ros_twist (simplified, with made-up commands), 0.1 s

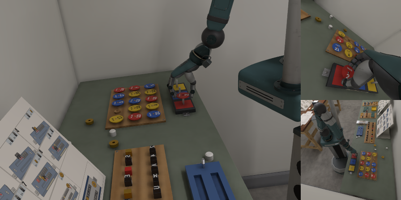R 309 303 59, 0 0 -100, 66 75 0, 43, tips 15 17 124, 21 75 125, 4 75 125. Base. Camera -568 743 508, 85 -30 -42, -38 -92 -11

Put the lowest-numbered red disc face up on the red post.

twist: {linear: {x: 0.005, y: -0.002, z: -0.070}, angular: {x: 0.00, y: 0.00, z: 0.00}}
gripper: {position: 0.029}
thumb: {thumb_x: 0.000, thumb_y: 0.000, thumb_z: 0.000}
index: {index_x: 0.000, index_y: 0.000, index_z: 0.000}
middle: {middle_x: 0.000, middle_y: 0.000, middle_z: 0.000}
cmd_vel: {linear: {x: 0.000, y: 0.000}, angular: {z: 0.00}}
